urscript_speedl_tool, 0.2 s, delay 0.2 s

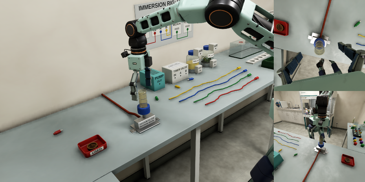R -17 433 896, 0 100 0, 42 0 91, 138. Base. Camera 607, -4 43 90, 100 10 0

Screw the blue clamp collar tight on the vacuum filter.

speedl(in_tool([-0.057, -0.010, -0.073, 0.08, 0.52, -0.39]), a=5)
rq_move(0)
set_base([0.000, 0.000, 0.00])
